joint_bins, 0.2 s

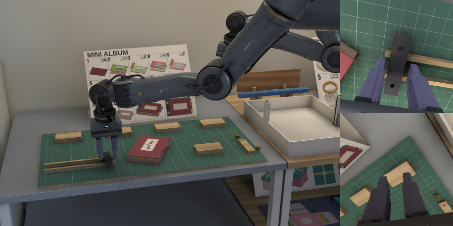R joints -30 -5 5 142 -2 -101 -95, 278 -261 191, 17 0 -98, -98 0 -17, 22. L joints 31 -4 -6 51 0 -82 -56, 589 173 39, 0 0 -100, 89 45 0, 35. Torso joints 662. Base. Camera 80 1380 702, 23 -90 -37, -97 -24 -1

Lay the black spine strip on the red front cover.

128 128 128 128 128 128 128 59 130 128 128 123 128 131 128 94 128 128 128 128
